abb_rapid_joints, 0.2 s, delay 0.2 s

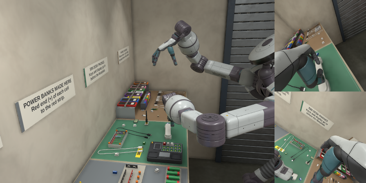R joints 125 37 -51 101 68 -112 51, 723 -151 485, -1 0 -100, 100 0 -1, 119, tips 21 -14 152, 30 130 154, 6 130 154. L joints 115 37 -91 105 96 -52 -17, 668 -47 79, -1 1 -100, -14 99 1, 9, tips 24 -37 134, 26 -79 136, 9 -54 92. Torso joints 413. Base. Camera 599 1330 773, 20 -93 -31, -98 -20 -4
T_ROB_R: MoveAbsJ [124.6,36.8,-50.7,101.4,67.9,-112.3,51.4], vmax, fine, tool0;
T_ROB_R: g_MoveTo 119.0;
T_ROB_R: Set_thumb [21.4,-13.6,151.9];
T_ROB_R: Set_index [29.9,129.6,153.6];
T_ROB_R: Set_middle [5.8,130.3,154.5];
T_ROB_L: MoveAbsJ [115.0,36.5,-91.1,105.3,96.1,-52.2,-16.7], vmax, fine, tool0;
T_ROB_L: g_MoveTo 9.1;
T_ROB_L: Set_thumb [24.0,-37.4,133.5];
T_ROB_L: Set_index [25.9,-79.5,135.9];
T_ROB_L: Set_middle [9.0,-54.3,92.3];
Set_torso [413.2];
Set_base [0.0,0.0,0.0];

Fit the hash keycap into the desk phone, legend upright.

T_ROB_R: MoveAbsJ [124.5,36.8,-50.7,101.5,67.9,-112.2,51.5], vmax, fine, tool0;
T_ROB_R: Set_thumb [21.2,-13.5,151.9];
T_ROB_R: Set_index [30.0,129.5,153.6];
T_ROB_R: Set_middle [5.7,130.2,154.5];
T_ROB_L: MoveAbsJ [116.3,24.0,-93.4,102.2,85.9,-49.3,0.8], vmax, fine, tool0;
T_ROB_L: g_MoveTo 8.5;
T_ROB_L: Set_thumb [24.1,-37.5,133.5];
T_ROB_L: Set_index [25.8,-79.5,135.8];
T_ROB_L: Set_middle [9.0,-54.3,92.5];
Set_base [0.1,0.1,0.0];
